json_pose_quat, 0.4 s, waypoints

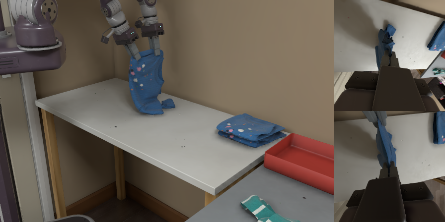R 445 53 251, 41 -3 -91, 40 -89 21, 8. L 554 104 248, 8 -19 -98, 39 -90 21, 7. Base. Camera -8 -1360 624, 36 85 -38, 92 -39 0
{"right": {"position": [0.445, 0.053, 0.251], "rotation": [0.063, 0.952, 0.223, 0.201], "gripper": 0.008}, "left": {"position": [0.554, 0.104, 0.248], "rotation": [0.102, 0.974, 0.201, 0.020], "gripper": 0.007}, "base": [0.000, 0.000, 0.000]}

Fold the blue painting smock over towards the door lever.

{"right": {"position": [0.446, 0.053, 0.250], "rotation": [0.064, 0.952, 0.223, 0.201], "gripper": 0.000}, "left": {"position": [0.554, 0.104, 0.247], "rotation": [0.102, 0.974, 0.201, 0.019], "gripper": 0.000}}
